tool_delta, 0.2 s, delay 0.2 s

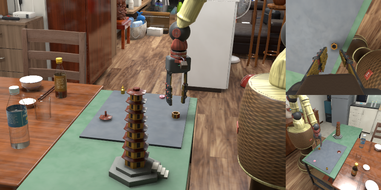R 149 554 1378, 1 100 -1, 98 0 21, 46. Base. Camera 649, 1 37 93, 100 -2 0

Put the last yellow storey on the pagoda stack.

R510506515500501500500 B500500500
